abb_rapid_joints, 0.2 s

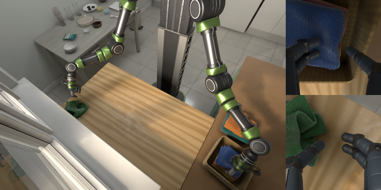R joints 27 21 71 36 -63 113, 637 -436 876, 15 -8 -99, -87 -49 -9, 30, tips 0 -24 146, 12 23 147, -12 23 147. L joints 56 37 50 42 -70 108, 504 700 898, 7 -1 -100, 99 -14 7, 46, tips 0 32 145, 12 -31 146, -12 -31 147. Torso joints 708. Base. Camera 820 407 1833, -40 -35 -85, -57 82 -7
T_ROB_R: MoveAbsJ [26.8,21.4,70.9,36.4,-62.7,112.8], vmax, fine, tool0;
T_ROB_R: g_MoveTo 29.7;
T_ROB_R: Set_thumb [0.0,-24.1,145.8];
T_ROB_R: Set_index [11.5,22.7,146.7];
T_ROB_R: Set_middle [-11.5,22.6,146.9];
T_ROB_L: MoveAbsJ [55.5,36.8,50.2,41.6,-69.5,107.5], vmax, fine, tool0;
T_ROB_L: g_MoveTo 45.9;
T_ROB_L: Set_thumb [0.0,32.1,145.4];
T_ROB_L: Set_index [11.5,-31.0,146.4];
T_ROB_L: Set_middle [-11.5,-30.8,146.6];
Set_torso [708.4];
Set_base [0.0,0.0,0.0];

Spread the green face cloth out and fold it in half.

T_ROB_R: g_MoveTo 29.8;
T_ROB_R: Set_thumb [0.0,-24.2,145.8];
T_ROB_R: Set_index [11.5,22.1,146.6];
T_ROB_R: Set_middle [-11.5,22.7,146.9];
T_ROB_L: MoveAbsJ [55.3,36.7,52.9,40.9,-71.4,109.6], vmax, fine, tool0;
T_ROB_L: g_MoveTo 54.2;
T_ROB_L: Set_thumb [0.0,37.3,145.4];
T_ROB_L: Set_index [11.5,-36.1,146.4];
T_ROB_L: Set_middle [-11.5,-36.4,146.6];
